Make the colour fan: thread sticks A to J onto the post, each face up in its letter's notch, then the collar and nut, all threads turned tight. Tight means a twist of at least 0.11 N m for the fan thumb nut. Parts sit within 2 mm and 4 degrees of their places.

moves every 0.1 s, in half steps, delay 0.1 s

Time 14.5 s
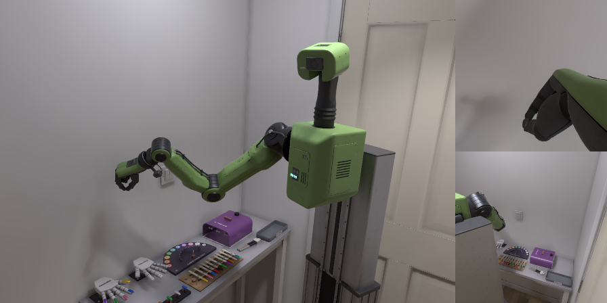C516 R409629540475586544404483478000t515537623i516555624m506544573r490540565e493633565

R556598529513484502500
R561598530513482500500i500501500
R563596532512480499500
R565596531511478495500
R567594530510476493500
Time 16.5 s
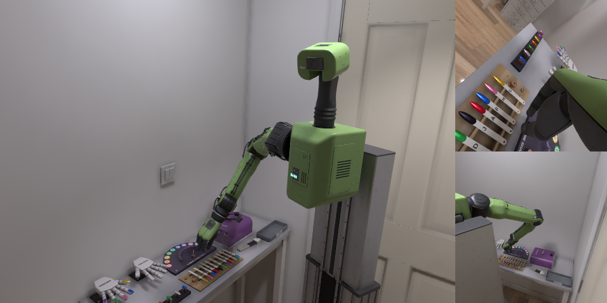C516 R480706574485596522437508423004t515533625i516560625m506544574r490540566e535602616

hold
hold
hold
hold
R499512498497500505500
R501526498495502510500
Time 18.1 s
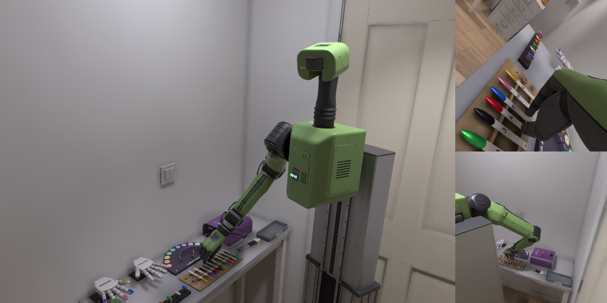C516 R481720573471595515436492424004t515533625i516560625m506544574r490540566e552622607

R501508502501500502500
R501518504501500504500
R503520503501500504500
R502516499501500504500
R499510498
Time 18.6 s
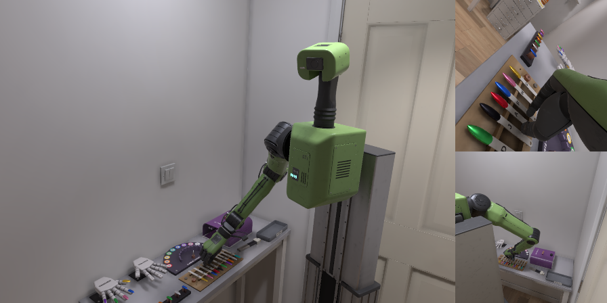C516 R481723574469594516436491424004t515533625i516560625m506544574r490540566e554624605

R500510500
R501508502
R500504500498500501500
R500502500
R499504498500500500500
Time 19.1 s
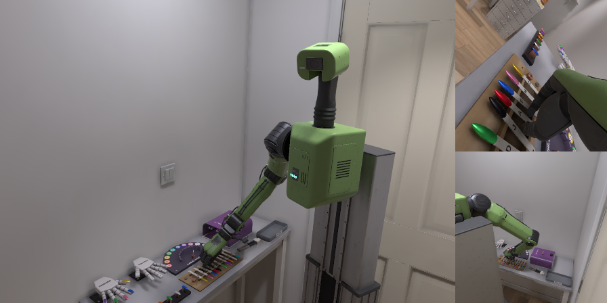C516 R481725574468593515436490424004t515533625i516560625m506544574r490540566e555627603

R499504498
R499504498500500500500
hold
R499500498500500500500
hold
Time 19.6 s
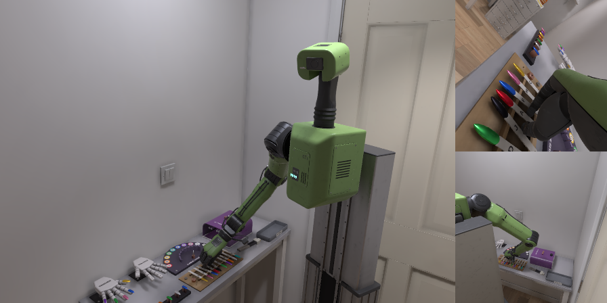C516 R481726573467593516436490424004t515533625i516560625m506544574r490540566e555628602

hold
hold
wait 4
Rt500506500i500496501
hold
Rt501506500i501494500
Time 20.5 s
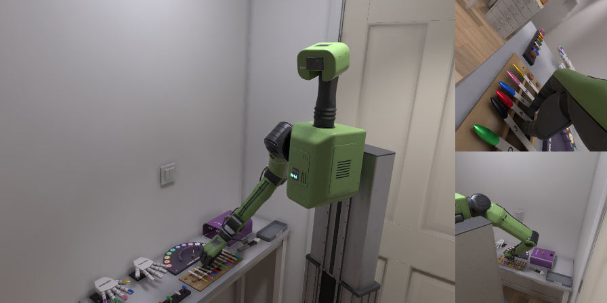C516 R481726573467593516436490424001t515536625i516559626m506544574r490540566e555628602

Rt501503499i501495498
Rm500500499r500500499
Rm500500498r500500498
hold
hold
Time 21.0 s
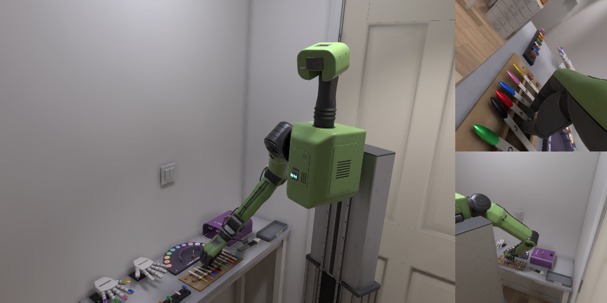C516 R481726573467593516436490424000t515536625i516557626m506544573r490540564e555628602

R499504498501500502500
R499506496
R499506496
hold
hold
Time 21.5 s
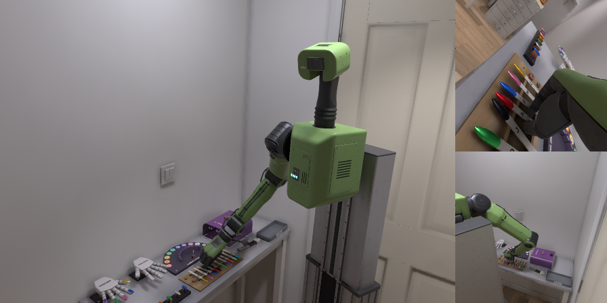C516 R481727573466593516436490424000t513535625i516557626m506544572r490540564e555629601

R499504502500500500500
hold
hold
R496482501501500496500
R491458498501502489500
R475440499503516482500
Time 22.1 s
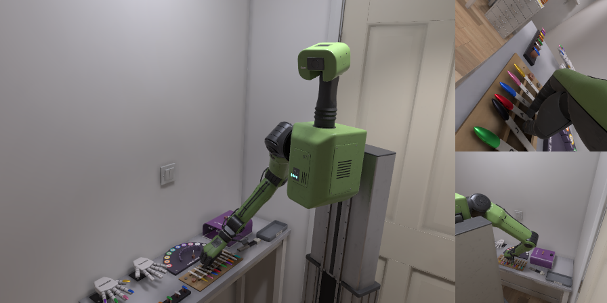C516 R480724573468593517436492424000t514535625i516557626m506544572r490540564e553625604

R461436503505536480500
R450444508505554482500
R448462515505566488500
R447478519505574494500
R451490525502578499500
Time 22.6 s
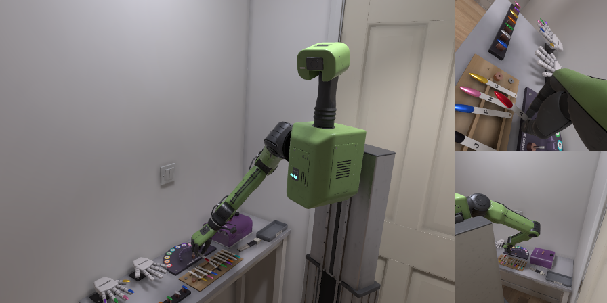C516 R470711575491596528410504457000t515535625i516557626m506544572r490540564e542620608

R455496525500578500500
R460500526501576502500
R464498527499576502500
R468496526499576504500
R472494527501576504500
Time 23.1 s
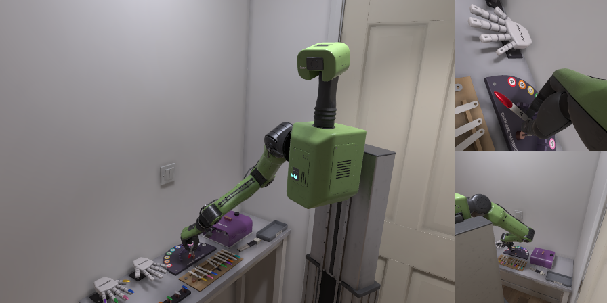C516 R462711581509596527402504519000t515535625i516557626m506544572r490540564e538630600

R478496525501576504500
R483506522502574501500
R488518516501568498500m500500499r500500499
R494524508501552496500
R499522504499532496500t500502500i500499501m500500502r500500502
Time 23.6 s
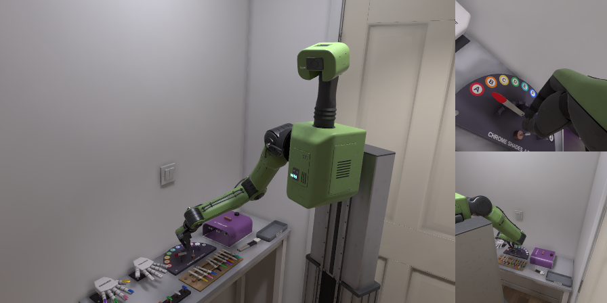C516 R457712586523596516435502576000t515539624i517554625m506544572r490540564e527640586

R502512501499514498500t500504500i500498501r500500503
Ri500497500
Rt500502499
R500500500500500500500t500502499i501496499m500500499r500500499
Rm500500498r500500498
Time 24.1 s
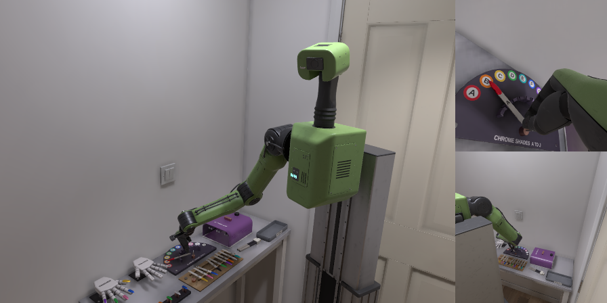C516 R457715586526596512447503585000t515541624i516553626m506544574r490540566e524642581

R499496498
R498484501501506504500t499500500i500500499
R496470501505512509500t500496500i499505500m500500501r500500501
R490450503506520515500t500493500i499508500m500500502r500500502
R487434504508528521500i499507500
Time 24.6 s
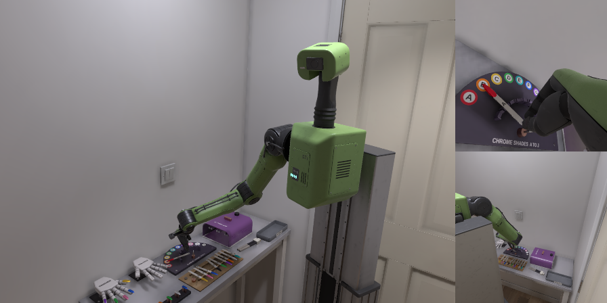C516 R456712586524596512451501587000t515539624i517554625m506544572r490540564e524642582

R486430502509530522500
R490434501508526521500
R492452500505518517500
R496470501503512512500
R498486501
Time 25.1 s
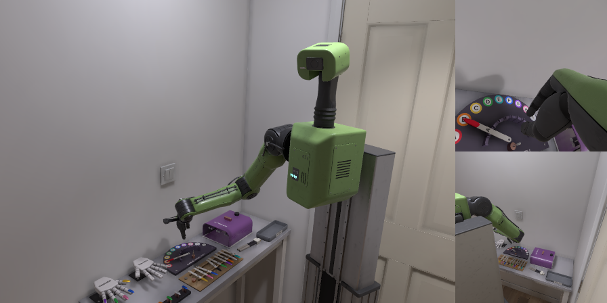C516 R452697587509598515473488595004t515533624i516560625m506544574r490540566e522638587

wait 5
R502500499
hold
hold
hold
R500504500
R500516500e500518500
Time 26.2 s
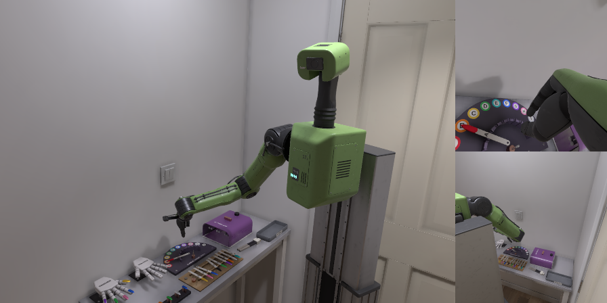C516 R452695587508599515475487596004t515533624i516560625m506544574r490540566e521637587

R500534500e500534500
R500548500e502546499
R500554500e501548498
R499552498e501548498
R501548498e500546500
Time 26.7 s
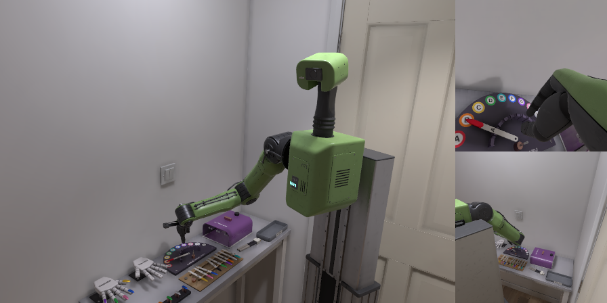C516 R452704587508599515475487596004t515533624i516560625m506544574r490540566e521646587

R499542498e500546500
R499534498e499542502
R499518498e499526502
hold
hold
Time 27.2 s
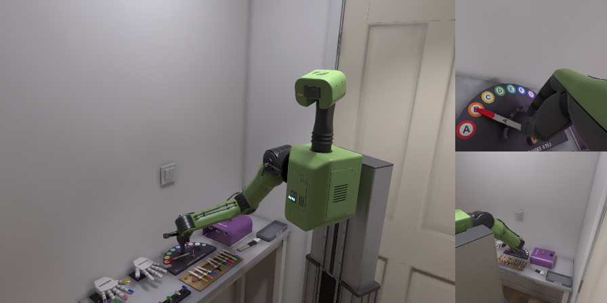C516 R452714587508599515475487596004t515533624i516560625m506544574r490540566e521657587

hold
hold
R499512502498498501500
R499524504
R501534504496498501500
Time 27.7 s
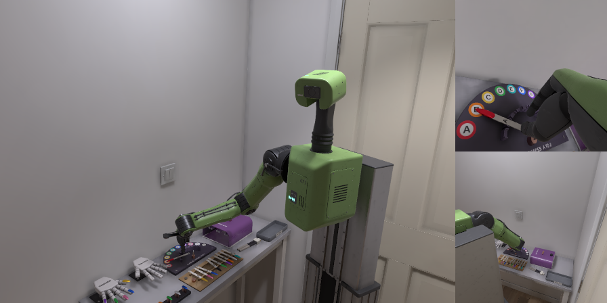C516 R452715587507599515475487596004t515533624i516560625m506544574r490540566e521657587

R501536502494500500500
R501530502
R500518500
R499508498
R499504498
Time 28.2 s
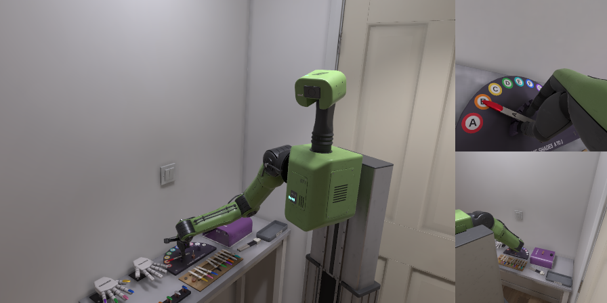C516 R452722588508599511474491596004t515533624i516560625m506544574r490540566e522658585

R500504500500500500500
R500504500
hold
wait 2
Rt500505500i501495500
hold
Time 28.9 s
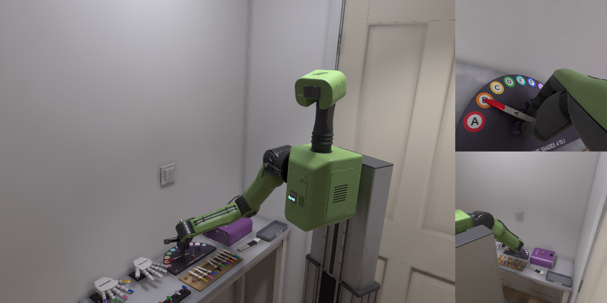C516 R452723588508599511475492596004t515533624i516560625m506544574r490540566e522659585

Rt500505500i500495500
Rt500502499i500497499
Rt500503498i500496498m500500498r500500498
Rm500500497r500500497
Rm500500497r500500497
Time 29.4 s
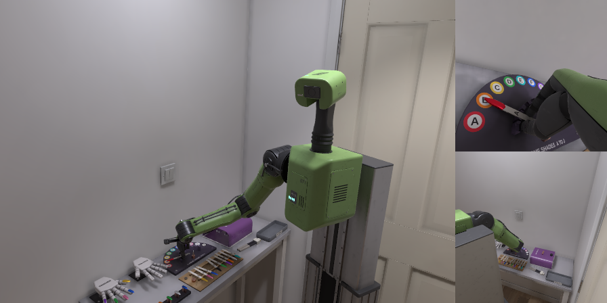C516 R452723588508599511475492596000t515536624i516557626m506544574r490540566e522659585

Ri500498499m500500497r500501498
Rt500501500r500501498
hold
Rt500501501i500499501m500500504r500499504
hold
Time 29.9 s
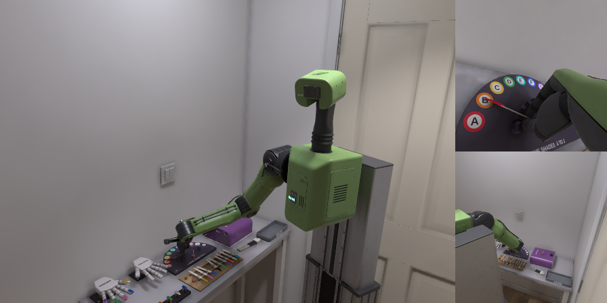C516 R452723588508599511475492596000t515539623i516555624m506544570r490541562e522659585

Rt500502501i500498501
Rt500503500i501496500
Rt500504500
Rt500503500i500498500
Rt500499500i499502500
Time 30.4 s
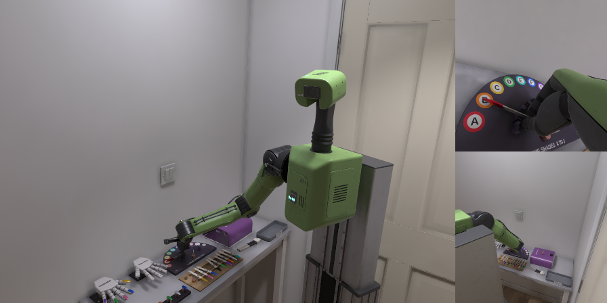C516 R452723588508599511475492596000t515540625i517553626m506544574r490540566e522659585

Rt500495500i499505500
Rt500493499i499507499
hold
hold
Rt500499500i500501500
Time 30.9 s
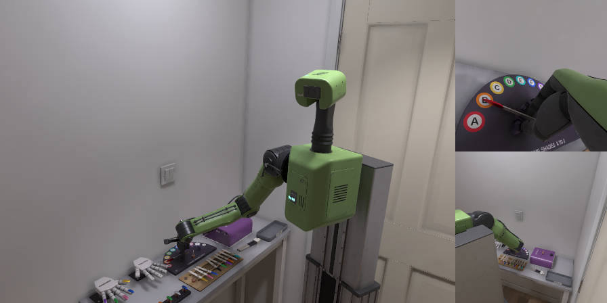C516 R452723588508599511475492596003t515534624i516559625m506544574r490540566e522659585

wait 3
R500498500
R502490499
R502482499502500501500
R500478500502500501500
R499478498504500501500
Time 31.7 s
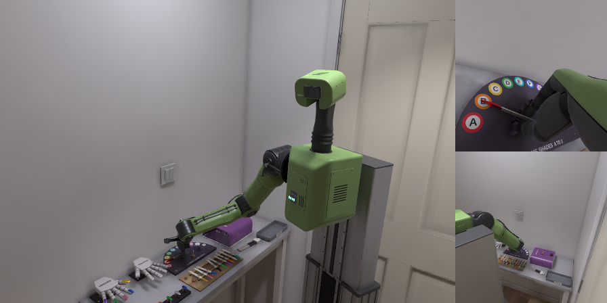C516 R452721588507599512475490596004t515533624i516560625m506544574r490540566e522658585

R500480500
R500486500
R500492500
hold
hold
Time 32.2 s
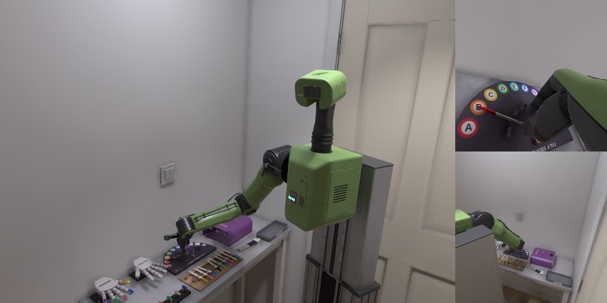C516 R452717588507599514475488596004t515533624i516560625m506544574r490540566e522657587

R500500500500500500500
R500496500
R499486498502500499500
R501484498
hold
R500498500
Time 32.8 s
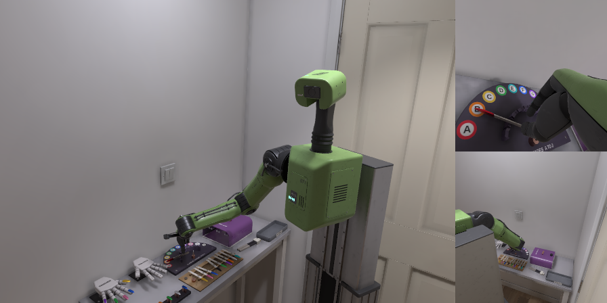C516 R452715587507599515475487596004t515533624i516560625m506544574r490540566e522656587

hold
hold
hold
R500512500
R498524501498502499500
R498530499495502497500
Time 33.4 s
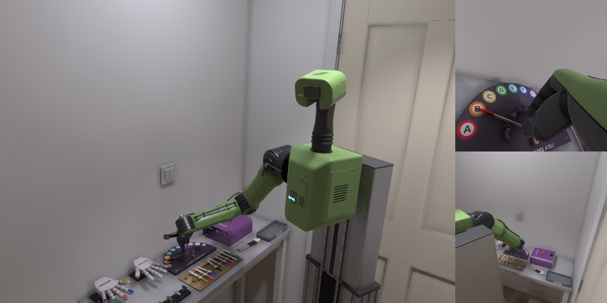C516 R452716588507599514475488596004t515533624i516560625m506544574r490540566e522657587

R498530499496500499500
R500524500
R502516499498500501500
R502508499
R500504500
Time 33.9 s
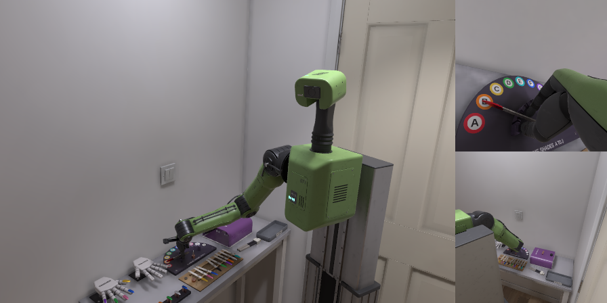C516 R452723587508599511475491597004t515533624i516560625m506544574r490540566e522659584

R500504500500500500500
R500506500
hold
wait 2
Rt500505500i500496500
hold
